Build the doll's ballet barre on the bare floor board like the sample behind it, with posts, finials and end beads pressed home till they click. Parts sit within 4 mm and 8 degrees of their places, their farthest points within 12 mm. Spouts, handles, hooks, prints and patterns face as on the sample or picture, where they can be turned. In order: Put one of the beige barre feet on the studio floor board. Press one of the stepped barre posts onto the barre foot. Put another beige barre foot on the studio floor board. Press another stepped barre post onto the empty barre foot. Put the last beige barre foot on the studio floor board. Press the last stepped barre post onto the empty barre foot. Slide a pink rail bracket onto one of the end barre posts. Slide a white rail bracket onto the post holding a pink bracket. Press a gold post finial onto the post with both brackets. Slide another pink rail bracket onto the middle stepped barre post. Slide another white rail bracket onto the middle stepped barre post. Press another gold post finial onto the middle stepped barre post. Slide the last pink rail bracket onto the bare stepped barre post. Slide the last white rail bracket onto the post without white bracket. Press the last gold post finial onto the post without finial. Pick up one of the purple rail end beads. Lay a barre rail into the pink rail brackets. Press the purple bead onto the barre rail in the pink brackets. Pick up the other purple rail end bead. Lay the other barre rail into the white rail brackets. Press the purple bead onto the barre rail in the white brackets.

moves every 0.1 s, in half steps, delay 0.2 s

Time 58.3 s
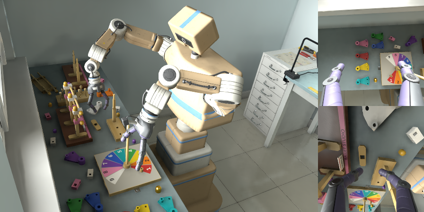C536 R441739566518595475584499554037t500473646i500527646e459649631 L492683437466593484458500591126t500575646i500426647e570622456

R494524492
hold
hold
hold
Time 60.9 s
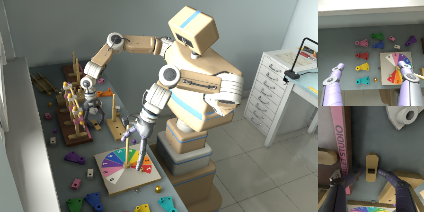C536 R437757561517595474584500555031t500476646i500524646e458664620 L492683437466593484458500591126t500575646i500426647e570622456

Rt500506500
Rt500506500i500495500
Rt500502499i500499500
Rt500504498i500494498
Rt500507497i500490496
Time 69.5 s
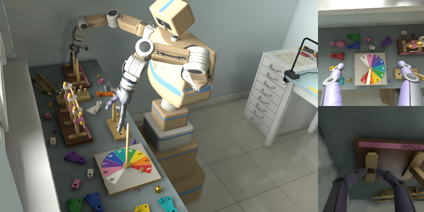C536 R371748708472595487542500409022t500480646i500519646e444666720 L471683483467593484457500590126t500575646i500426647e549622503

hold
R503496500
hold
hold
R504502501503502500500
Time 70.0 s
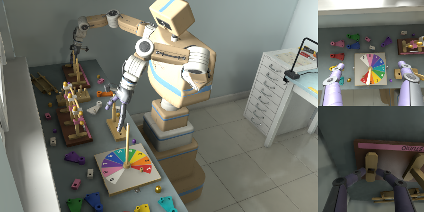C536 R371749708472595487542500409022t500480646i500519646e444666721 L471683483466593484457500590126t500575646i500426647e549622503

R504506501
R503510500
R503508500
R503504500
hold
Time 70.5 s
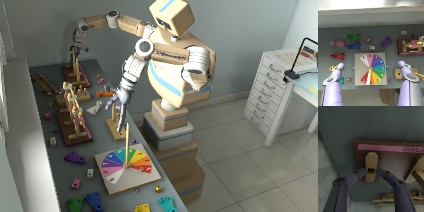C536 R371751709472595489541501409022t500480646i500519646e444667720 L471683483466593484457500590126t500575646i500426647e549622503

Rt500504499i500494498
hold
Rt500503499i500495498
R503496500t500501500i500498500
R503494500t500499500i500501500
R503492500t500497500i500503500
R503492500t500495500i500505500
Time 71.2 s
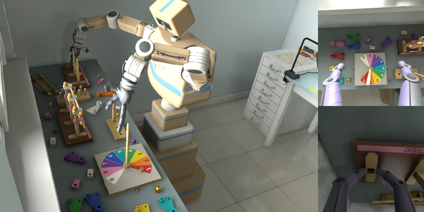C536 R371752709472595489541501409022t500480646i500519646e444668720 L471683483466593484457500590126t500575646i500426647e549622503

R503488500t500493500i500507500
R504482501t500495500
R508472499
R513464493500498500500t500506499i500495500
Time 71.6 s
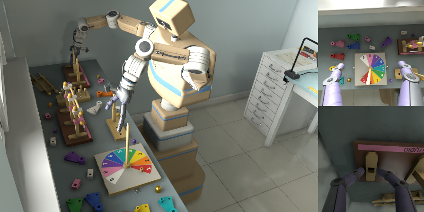C536 R371750709472595489541501409034t500474646i500524646e444667720 L471683483467593484457500590126t500575646i500426647e549622503

R534456474501490498500t500506500i500495500
R555454452503480497500
R573456433504474495500t500502499i500496499
R584464422504470495500t500510496i500485495
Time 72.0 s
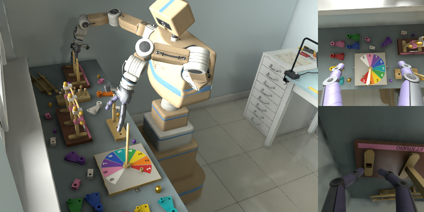C536 R376743705473596488545502411029t500477646i500522646e448663725 L471683483467593484457500590126t500575646i500426647e549622503

R588468414502466494500t500505499i500495499
R589472413502464494500t500509497i500488496
R589476413502466494500t500495502i500507503e496484492
R590476411501466496500e493480487
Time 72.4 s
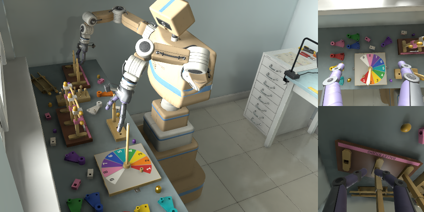C536 R391737691477596486562503421013t500484644i500513644e451662729 L471683483467593484457500590126t500575646i500426647e549622503

R590476411499466494500e490474481
R588476411499466494500i500504501e484468469
R586474407499464494500e479462457
R583476405499464494500e473464447
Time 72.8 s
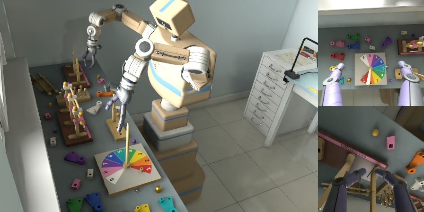C536 R411731670484597482581502441023t500480646i500519647e450656726 L471683483467593484457500590126t500575646i500426647e549622503

R575476401498464496500e471466438
R572476399498464496500e470468426
R566476394495464496500e473468416
R561476390495464496500
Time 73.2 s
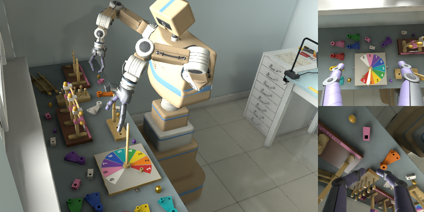C536 R425727652490597479592501461024t500479646i500520647e446650717 L471683483466593484457500590126t500575646i500426647e549622503

R557476389495466496500
R550476388494466498500
R547476389494466498500
R543476390494468498500
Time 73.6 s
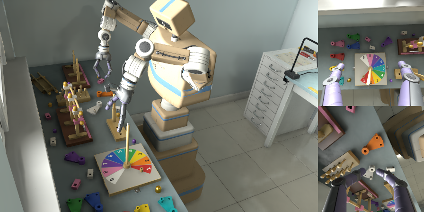C536 R438722629498597476599499485024t500479646i500520647e440643698 L471683483466593484457500590126t500575646i500426647e549622503

R543476390493468499500
R545476387492466501500
R544478386492466501500
R543482388492468501500
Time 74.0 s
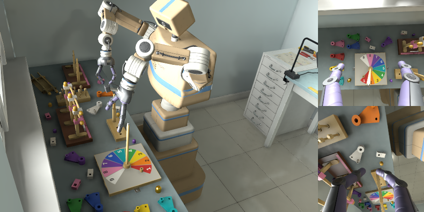C536 R448717601506596473599498513024t500479646i500520647e441640671 L471683483466593484457500590126t500575646i500426647e549622503

R541490396492470501500
R536500411492476501500
R524510439493484502500
R515516466494492501500
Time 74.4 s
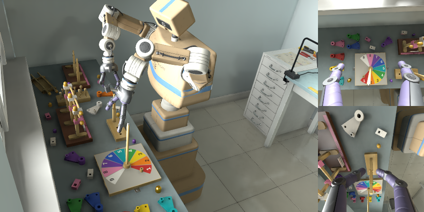C536 R456715580512595471594499534024t500479646i500520647e445640655 L471683483466593484457500590126t500575646i500426647e549622503

R507512488
R501504498
hold
hold
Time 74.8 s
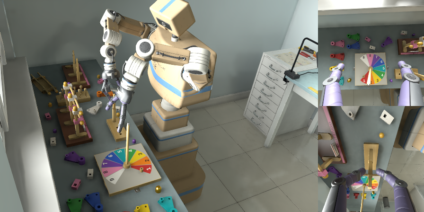C536 R460717570514594469591500541024t500479646i500520647e448642647 L471683483466593484457500590126t500575646i500426647e549622503

hold
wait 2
R499498507
hold
hold
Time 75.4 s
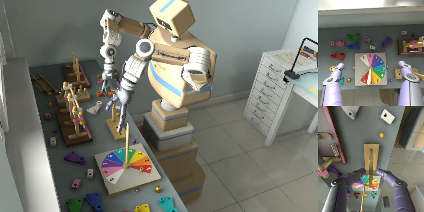C536 R460718570514594469591500541024t500479646i500520647e448642647 L471683483466593484457500590126t500575646i500426647e549622503

hold
R503516500500498500500
R505532494
R508540491500498500500
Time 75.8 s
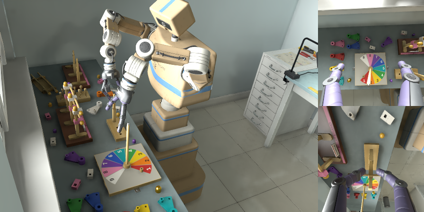C536 R460718570514594469591500541024t500479646i500520647e448642648 L471683483466593484457500590126t500575646i500426647e549622503

R508540491500498500500t500504500i500495500e504522480
R506532492
R505520494t500504500i500495500
R503510500t500504500i500495500
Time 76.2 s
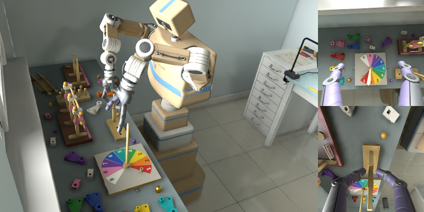C536 R461727568515594469590500543021t500481646i500518647e448647644 L471683483466593484457500590126t500575646i500426647e549622503

Rt500504500i500495500
Rt500504500i500495500
Rt500504500i500495500
Rt500505498i500491496
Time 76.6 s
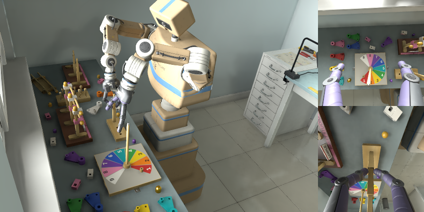C536 R461729567514594469590500543011t500486646i500513647e448649643 L471683483466593484457500590126t500575646i500426647e549622503

R502496501t500518491i500472484
R500484503t500529482i500458469
R502470504t500532479i500456465
R501460506i500456466
R497456513500502500500
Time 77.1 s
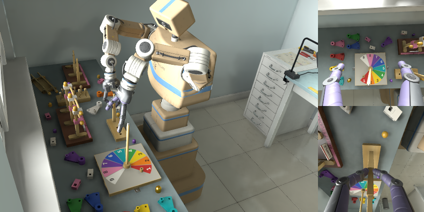C536 R461728567515594469590500543006t500488645i500510646e448648643 L471683483466593484457500590126t500575646i500426647e549622503

R488458537501510498500t500530481
R477464566504518498500
R467474594506524499500
R462484611507530501500e471484590
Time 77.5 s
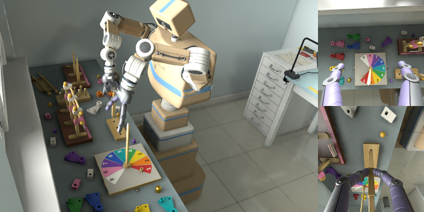C536 R459719572513594469593499538005t500489644i500510646e446642651 L471683483466593484457500590126t500575646i500426647e549622503

R458490618508532499500e474488598
R458494618508532499500e480494597
R456496621507534501500e486500602
R457498620506534499500e495504601
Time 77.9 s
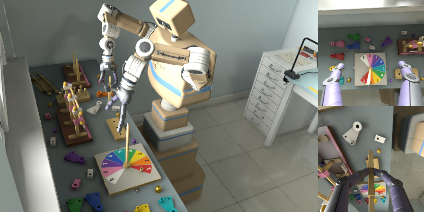C536 R452716592508595470598498520005t500489644i500510646e441640667 L471683483466593484457500590126t500575646i500426647e549622503

R458498618506534499500
R455498618506534499500
R451498617504534501500
R447498616504534501500e527506594
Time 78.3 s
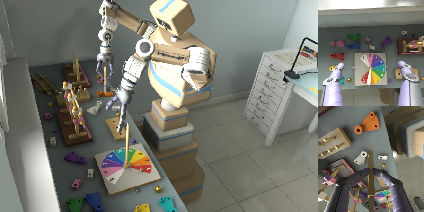C536 R441716620500596473600498492005t500489644i500510646e441641696 L471683483466593484457500590126t500575646i500426647e549622503

R442496613504534501500e534500585
R439496610503534503500e537500574
R433498605503536503500e532510565
R426496600502536504500e524520550
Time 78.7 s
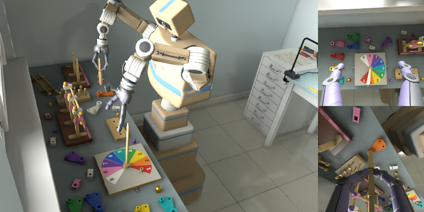C536 R431716642494597475595499470005t500489644i500510646e446643712 L471683483466593484457500590126t500575646i500426647e549622503

R422496596502534504500e517522537
R419496594502534504500e513516526
R414496593500534503500
R414496590499534504500
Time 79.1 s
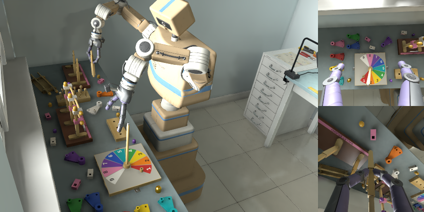C536 R413715666486597479583500444005t500489644i500510646e453647726 L471683483466593484457500590126t500575646i500426647e549622503

R414498587501534506500
R413498591499536507500
R414498590498534506500
R416500587498532506500
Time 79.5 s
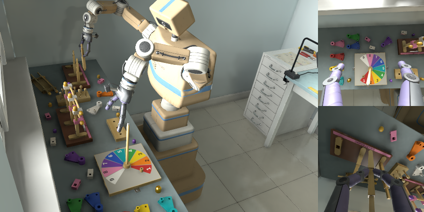C536 R397715683480596481569500428005t500489644i500510646e453650728 L471683483466593484457500590126t500575646i500426647e549622503

R419504581499532507500
R428510573499528507500
R451516550498518506500
R473520527499512504500
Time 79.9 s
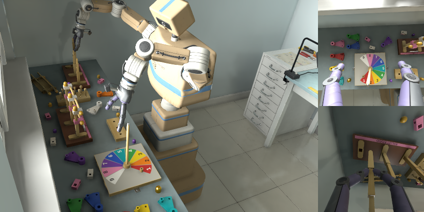C536 R379716702473595484550499413005t500489644i500510646e450651724 L471683483466593484457500590126t500575646i500426647e549622503

R488512511
hold
hold
R504496498502500501500
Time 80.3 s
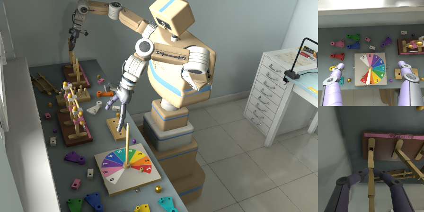C536 R371721709470594485541499409005t500489644i500510646e447653720 L471683483466593484457500590126t500575646i500426647e549622503

hold
hold
hold
hold
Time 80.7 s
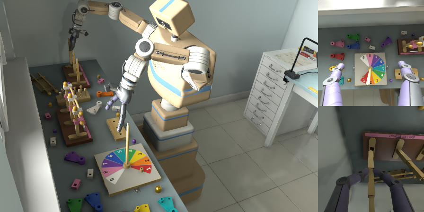C536 R371721709469594486541500409005t500489644i500510646e447653721 L471683483466593484457500590126t500575646i500426647e549622503

R504496498
R505496494
hold
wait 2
R508504499496498499500
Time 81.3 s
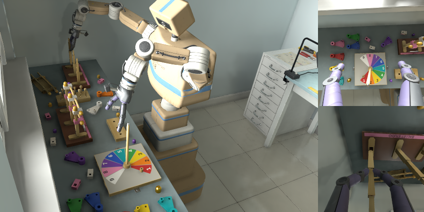C536 R371720708469594486541500409005t500489644i500510646e447653721 L471683483467593484457500590126t500575646i500426647e549622503

R511510499494498498500
R508506499496498499500
hold
hold
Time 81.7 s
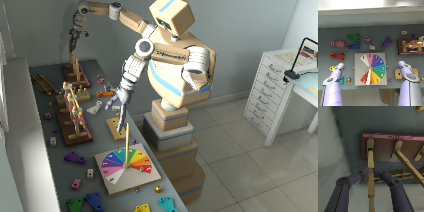C536 R372722708470594483542497409005t500489644i500510646e447654722 L471683483466593484457500590126t500575646i500426647e549622503

R503504500
R504512501498500499500
R504514501
R503514500
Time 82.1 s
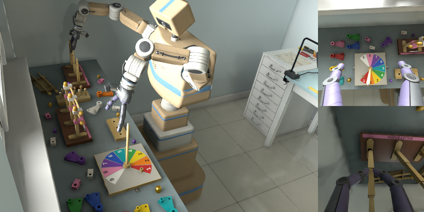C536 R372724708471594482543496410005t500489644i500510646e447655722 L471683483466593484457500590126t500575646i500426647e549622503

R503514497
R504516498
R504516498
R503514500
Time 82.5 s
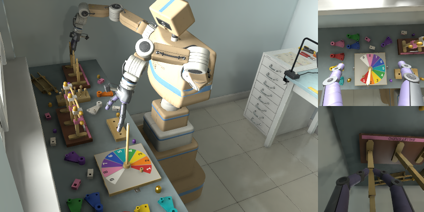C536 R372728708471594482543496410005t500489644i500510646e447656722 L471683483466593484457500590126t500575646i500426647e549622503

R503516500i500455465
R503520500
R503526500
R501530496t500531481i500457467
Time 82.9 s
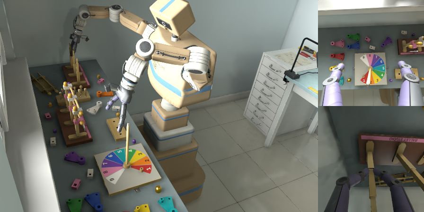C536 R372730709470594482542496409004t500488644i500509645e447658723 L472683483466593484457500590126t500575646i500426647e549622503

hold
R501526498
R499500502500500500500
Ri500459470
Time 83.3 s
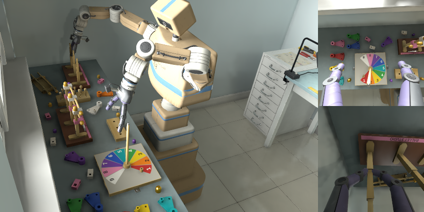C536 R372731708470594482542496409005t500487644i500508643e447659723 L472683483466593484457500590126t500575646i500426647e548622503

hold
hold
hold
R504500501
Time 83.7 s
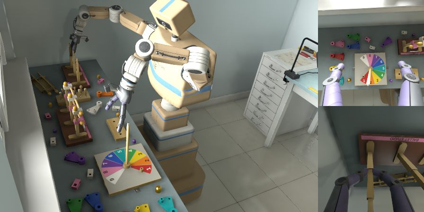C536 R371731708469593482542496410005t500487644i500508644e447659723 L471683483467593484457500590126t500575646i500426647e549622503

R504498501
Rt500525486i500466478
R504496501t500509496i500487494
Rt500499500i500501500
Rt500497500i500503500
R504496501t500496500i500504500
R513492506
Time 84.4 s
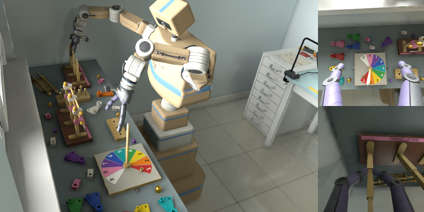C536 R372730708470594482543496410007t500486645i500509644e447659723 L471683483466593484457500590126t500575646i500426647e549622503

R529488508t500494500i500507500
R547486502503494500500t500493501i500511502
R563490492507488495500t500493501i500511502
R579500469511480493500t500495501i500508502
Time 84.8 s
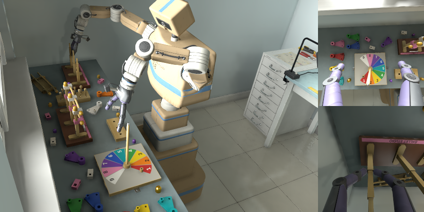C536 R374730709470594482542496410016t500481645i500514644e450659727 L471683483467593484457500590126t500575646i500426647e549622503

R589508448515472491500i500505501
R587514437517470488500
R586516433516468487500
R582518430514466486500e482484478
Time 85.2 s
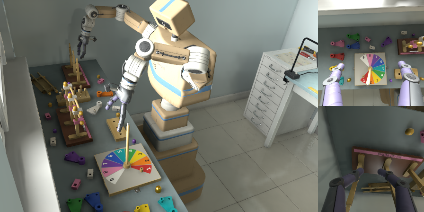C536 R390730704475596485554501416033t500474646i500524647e456660734 L471683483467593484457500590126t500575646i500426647e549622503

R584520429514466486500
R582520430513466484500
R581524432511466483500
R577532434511468483500
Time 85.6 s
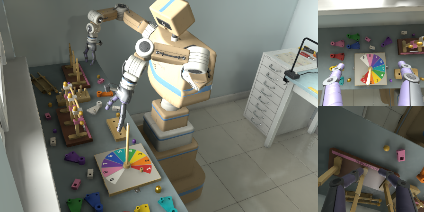C536 R409735688487599494575505434035t500474646i500526647e452658729 L471683483467593484457500590126t500575646i500426647e549622503

R569536440509472486500
R550536458505480491500
R528532479502488494500e481504472
R512518492e490502484
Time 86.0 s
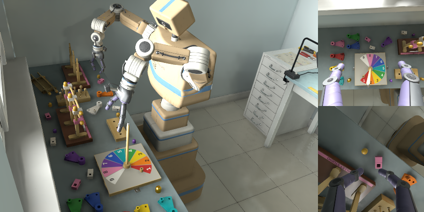C536 R423741676497600499587502450035t500474646i500526647e447657722 L471683483467593484457500590126t500575646i500426647e549622503

R504504498e497498495
hold
hold
hold
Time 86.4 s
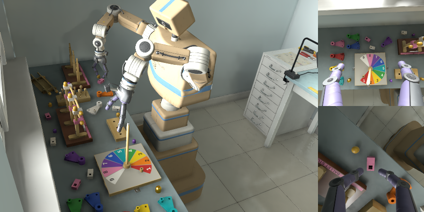C536 R426746673500600501589500455035t500474646i500526647e444657718 L471683483466593484457500590126t500575646i500426647e549622503

hold
hold
R502498501
R500498503
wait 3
